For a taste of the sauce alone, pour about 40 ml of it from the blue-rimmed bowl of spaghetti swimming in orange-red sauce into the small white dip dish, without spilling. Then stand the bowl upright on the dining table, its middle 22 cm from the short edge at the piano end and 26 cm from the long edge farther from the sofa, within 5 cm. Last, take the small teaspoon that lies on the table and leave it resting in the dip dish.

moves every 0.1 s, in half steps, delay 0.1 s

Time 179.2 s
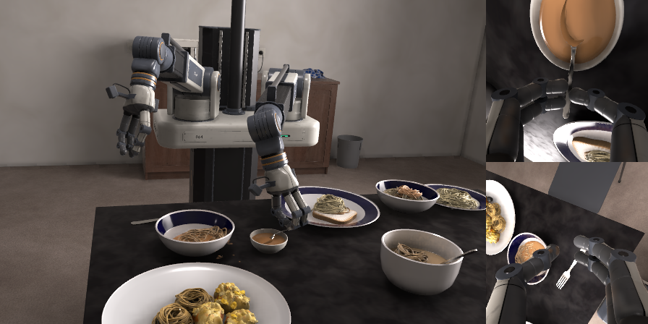C516 R439571504493589455434530569019t500481645i512517647m488517646e447522557 L535610492533592479454535582001t500511629i512493630m488492630e519552530

Lt500500501i500501500m500501500
Lt500502500i500498500m500498500
Lt500503500i500497500m500497500
Lt500505500i500495500m500495500
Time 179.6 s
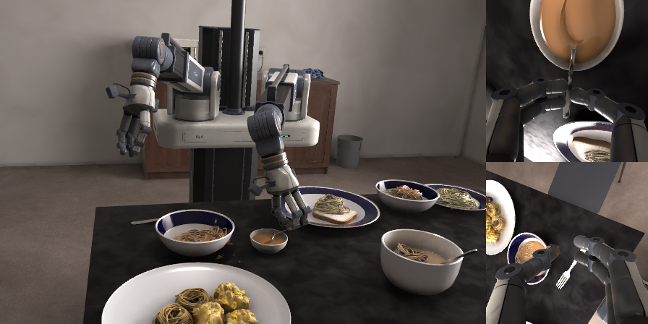C516 R439571504493589455434530569019t500481645i512517647m488517646e447522557 L535610492533592479454535582002t500511630i512493630m488492631e519552530

Lt500509500i500490500m500491500
Lt500511500i500486501m500488500
hold
hold
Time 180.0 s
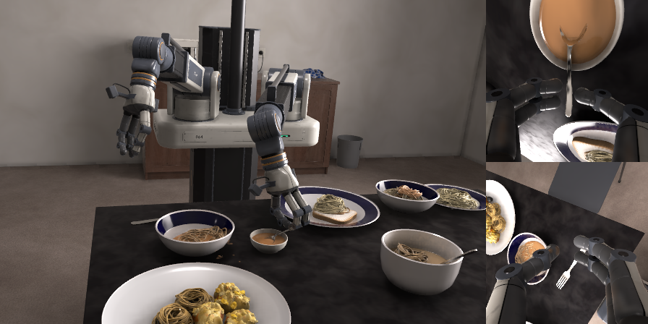C516 R439571504493589455434530569019t500481645i512517647m488517646e447522557 L535610492533592479454535582018t500520630i512484630m488484631e519552530

Li500497500
hold
hold
hold
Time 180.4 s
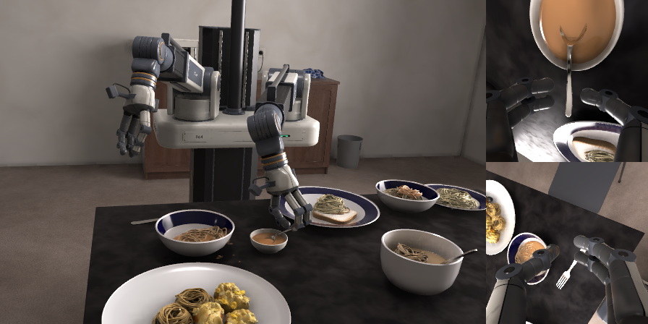C516 R439571504493589455434530569019t500481645i512517647m488517646e447522557 L535610492533592479454535582030t500525630i512477631m488477631e518552529

hold
hold
hold
L496486505t500507501i500492500m500492500
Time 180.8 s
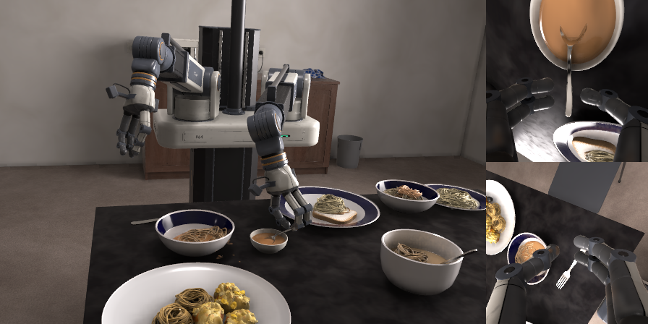C516 R439571504493589455434530569019t500481645i512517647m488517646e447522557 L535610492533592479454535582030t500525630i512477631m488477631e518552529

L492472507t500512505i500484509m500484509
L487456509t500516512i500484513m500484513
L488442512t500514513
L497430516497502501500
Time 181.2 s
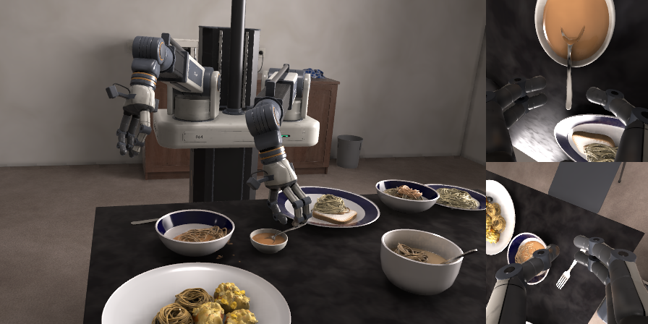C516 R439571504493589455434530569019t500481645i512517647m488517646e447522557 L533605493533592479454535582053t500535635i512464638m488464638e517548530

L512422521497502503500i500496503m500496503
L541428534495504506500i500497502m500497502
L569438547493504510500
L584446556491504511500
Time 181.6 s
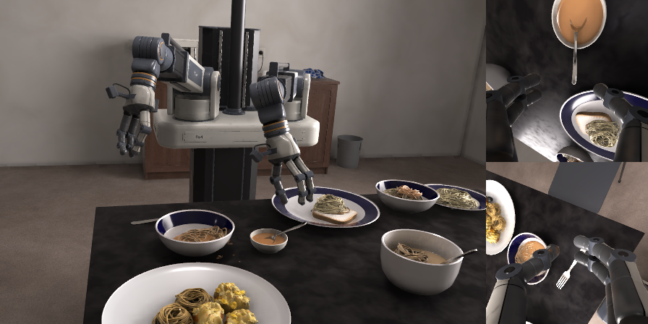C516 R439571504493589455434530569019t500481645i512517647m488517646e447522557 L536591497531592476455536582069t500544645i512458645m488458645e521536536

L585448559491506511500
L585450559491506511500
L586450557491506511500
L581454554491506511500
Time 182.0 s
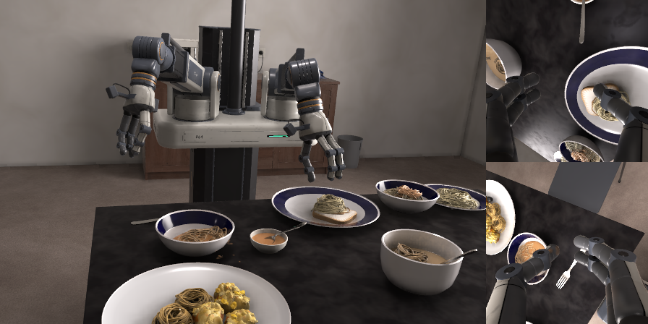C516 R439571504493589455434530569019t500481645i512517647m488517646e447522557 L553580509521593469455538581070t500544644i512457645m488457645e540527552

L571458548491504509500
L552468535495502506500
L534480522498502505500
L515490511
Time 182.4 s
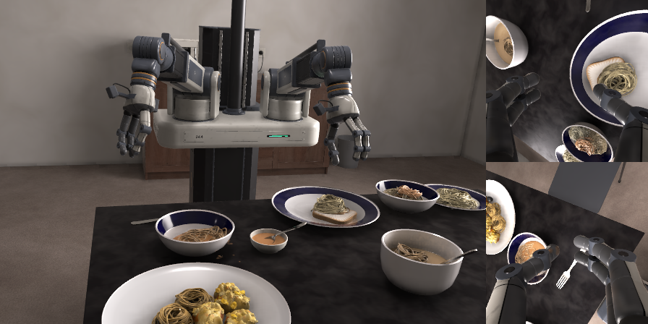C516 R439571504493589455434530569019t500481645i512517647m488517646e447522557 L567572518514592463455539580070t500544644i512457645m488457645e556521565

hold
hold
hold
hold
